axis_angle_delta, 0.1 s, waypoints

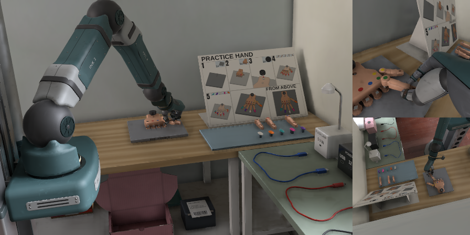R 417 568 57, -18 50 -85, 94 34 1, 3, tips 15 35 124, 16 62 125, 6 45 63. Base. Camera 216 -954 591, 14 94 -32, 98 -17 -6

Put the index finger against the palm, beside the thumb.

position: -0.1 0.2 -0.8; rotation: -0.36 -0.51 -0.78 0.1; gripper: 0.0; thumb: 0.1 1.3 -0.4; index: 0.2 -1.1 -0.3; middle: 0.0 0.0 0.0
base: 0.0 0.0 0.0
